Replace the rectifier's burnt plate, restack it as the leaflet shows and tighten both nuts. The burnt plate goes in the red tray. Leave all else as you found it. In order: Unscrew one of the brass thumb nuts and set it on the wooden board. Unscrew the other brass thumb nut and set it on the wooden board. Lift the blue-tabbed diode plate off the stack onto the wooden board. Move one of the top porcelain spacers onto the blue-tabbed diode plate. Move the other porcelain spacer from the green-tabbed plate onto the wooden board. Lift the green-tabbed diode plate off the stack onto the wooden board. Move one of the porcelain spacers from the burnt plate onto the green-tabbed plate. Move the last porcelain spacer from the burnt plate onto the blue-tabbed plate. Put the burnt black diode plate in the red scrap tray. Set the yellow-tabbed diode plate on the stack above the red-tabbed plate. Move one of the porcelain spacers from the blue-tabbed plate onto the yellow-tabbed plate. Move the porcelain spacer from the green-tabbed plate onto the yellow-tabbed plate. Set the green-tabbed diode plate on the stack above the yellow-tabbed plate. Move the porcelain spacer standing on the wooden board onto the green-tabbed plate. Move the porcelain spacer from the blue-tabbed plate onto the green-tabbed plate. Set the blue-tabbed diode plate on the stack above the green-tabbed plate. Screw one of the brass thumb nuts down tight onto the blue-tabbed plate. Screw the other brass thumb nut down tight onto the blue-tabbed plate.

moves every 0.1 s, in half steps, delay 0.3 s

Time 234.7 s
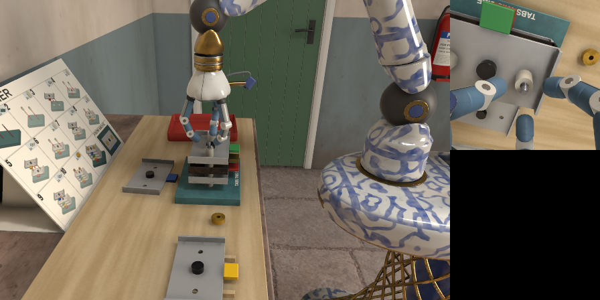C527 R492581428500600500471500404038t500473646i523513646m477513646e566486438

R500534500t500505500i496497500m504498500
R500520500t500505500i496497500m504498500
R500506500t500505500i496498500m504498500
Rt500505500i496498500m504498500
Rt500505500i496498500m504497500
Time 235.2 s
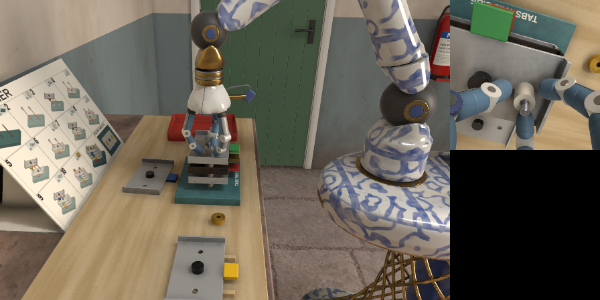C527 R492590428501600500471500404027t500479646i519511647m481511646e563488438

Rt500505500i496497500m504497500
Rt500505500i496497500m504497500
Rt500501499i499499499m502499499
R500498500t500504498i494497497m506496497
R500482500t500507496i490495494m510494494
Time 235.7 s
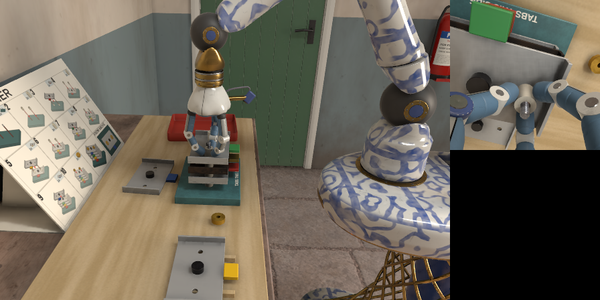C527 R493589428501600500471500404016t500485647i514508647m485509647e563488438

R500462500t500509496i489494494m511493494
R500452500
R500456500m511494494
R500474500t500508496
hold
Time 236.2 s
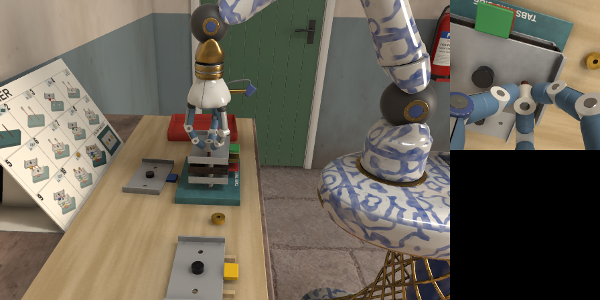C527 R493584428500600500471500404014t500486646i513507646m486508647e565487438

hold
hold
R491492503500496500500
R476490503500492500500
R449504507500488500500
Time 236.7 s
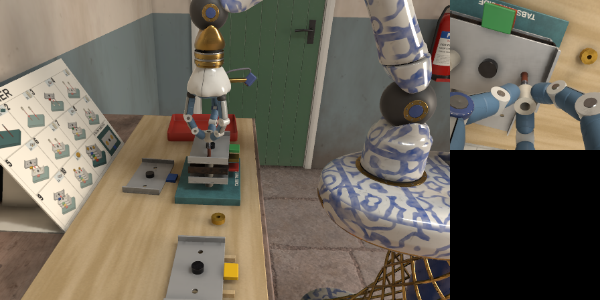C527 R493580428501600500471500404014t500486646i513507646m486508646e567486438

R427522508500484500500
R410536509502478501500
R406548511502476501500
R407556509499476502500
R410562509499476502500
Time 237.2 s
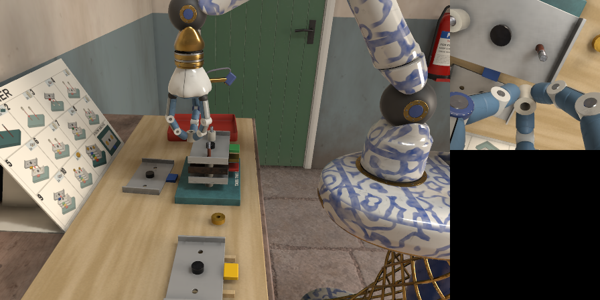C527 R477583430501600500484500401014t500486646i513507646m486508646e553494439

R414568509501476503500
R422574508501476503500
R441578506501478503500
R462576503501482503500
R480558501501488503500
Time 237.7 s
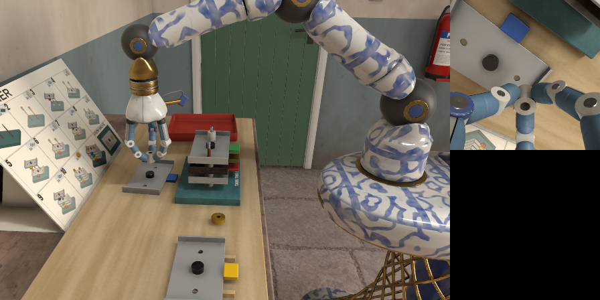C527 R456598432502600500504500400014t500486646i513507646m486508646e535511441

R493538500
R500518500
hold
hold
Rt500504498i495498498m506496497
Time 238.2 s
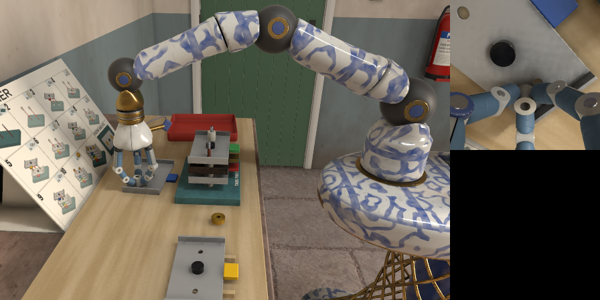C527 R449613433501600500516500401014t500486646i513507646m486508646e526527441

Rt500499500i499500500m501500500
Ri501500500m499500500
Rt500499500i501501500m499501500
R500500500t500498500i502501500m498501500
R500496500t500497500i502501500m498501500
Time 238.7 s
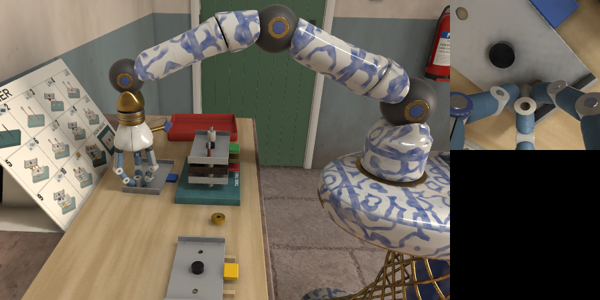C527 R449613433500600500516500401017t500485646i514508647m485509647e526526441

R500484500t500491500i507504500m493504500
R503466502500502500500t500490500i508505500m493504500
R519448508500516500500
R537438513500530500500
R554432520500540500500
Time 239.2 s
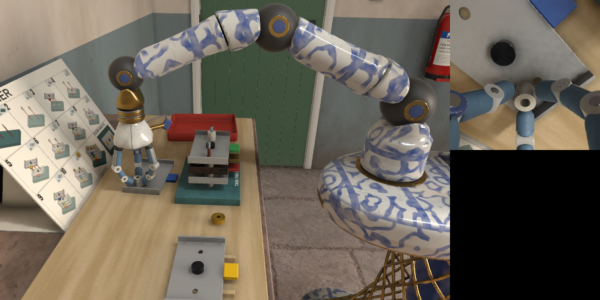C527 R449611433501600500516500401027t500478647i518510646m481511647e526526441

R564432527498544499500
R570436528498546499500
R574440531498544499500
R576442530501544498500
R578444531499546497500
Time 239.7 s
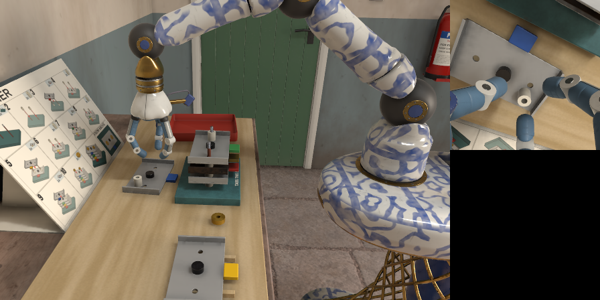C527 R461594438500600500484500401038t500473647i523514647m477514647e537509443

R580452532499544497500
R580460532499544497500
R574476531499540497500
R561494524501532498500
R536510515501522498500
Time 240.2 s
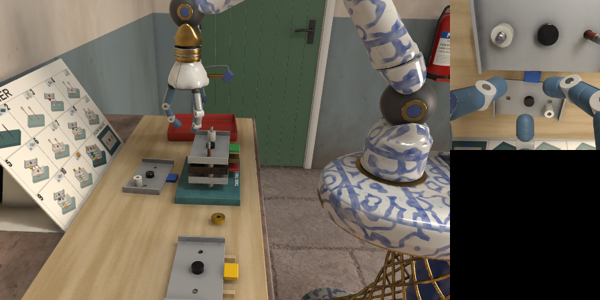C527 R484579447500600500442500419038t500473647i523514647m477514647e561489443

R517518507498514499500
R505514503
R502504501501502498500
R500500500
hold
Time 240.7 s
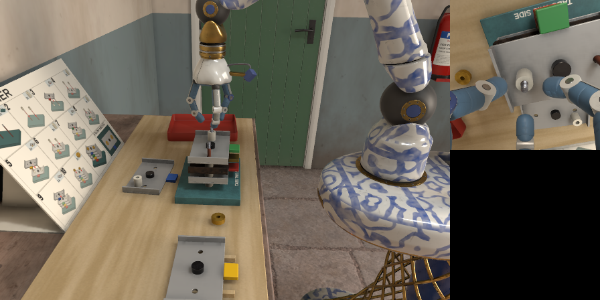C527 R493581450500600499428499431038t500473647i523514647m477514647e568486442

R500502500t500503500i498499500m503498500
R498516499t500505500i496497500m505497500
R498532499
R500540500t500505500i496497500m505497500
R500538500t500505500i496498500m505497500
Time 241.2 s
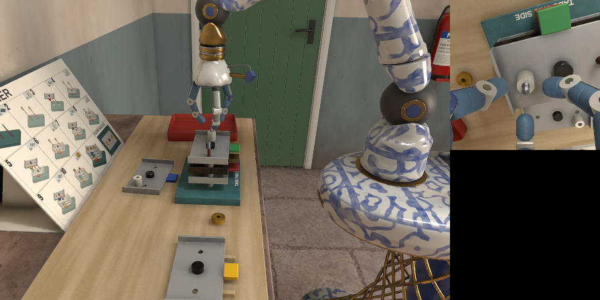C527 R493582450500600500427500431034t500475647i522513647m479512647e567486442

R500522500t500505500i496498500m505497500
Rt500505500i496498500m505497500
Rt500505500i496498500m505497500
Rt500505500i496498500m505497500
R501500498t500499500i498499500m501499499
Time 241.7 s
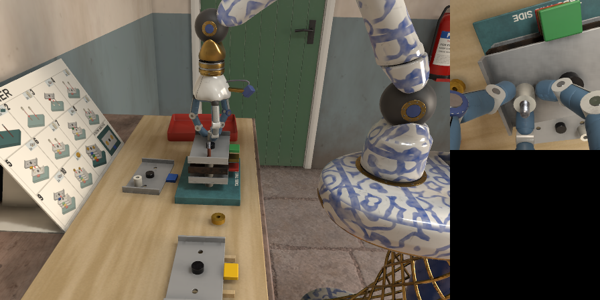C527 R493590450501600500427500431019t500483647i516509647m486508647e564488443

Rt500503498i495497497m506496496
Rt500507496i492495495m510494494
R500498500t500510495i489494494m514493493
R500488500i490495495
R500474500t500506497i494497497m509496495
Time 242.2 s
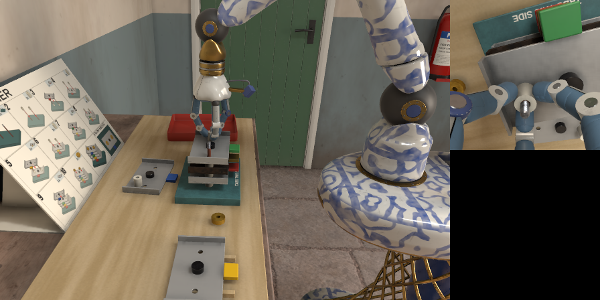C527 R493590450500600500427500431015t500484647i514508646m487507647e564488443

R500456500i494496497
R498446503
R489458517t500506498m509495496
R472478534
R454506553i492496496
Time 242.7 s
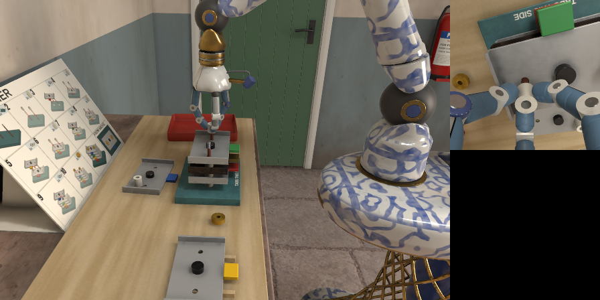C527 R493581450500600500427500431015t500485646i515508646m488507646e567486442

R445528567
R443544570
R445556567t500507497i490495495m510495495
R450566563t500508496i489495494m511494494
R455574556i488494494
